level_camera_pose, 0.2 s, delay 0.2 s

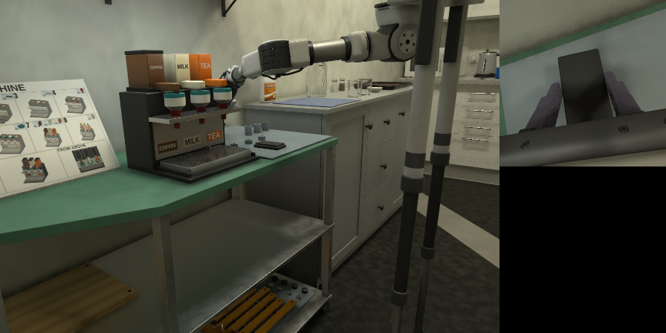R -159 229 1520, -45 77 46, 71 -1 71, 57. Base. Camera 1103, -1 27 96, 100 3 0
R460557630455577546571499571057 B500500500

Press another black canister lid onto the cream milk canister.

R462536617454577544568499573047
